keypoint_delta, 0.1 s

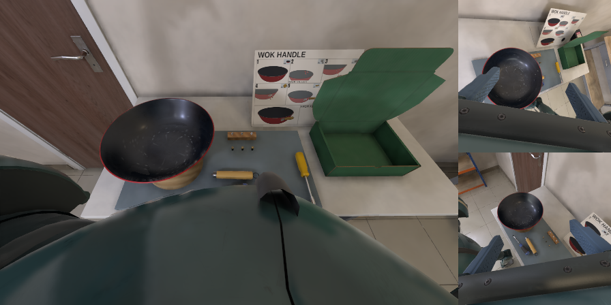R 145 -50 213, -65 62 43, 40 -20 89, 110. L -315 20 315, 58 72 39, 80 -39 -46, 110. Base. Head 12 55. Camera 1359, 0 82 57, 100 0 0

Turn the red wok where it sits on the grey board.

R500500500 L479530529502497502498518473
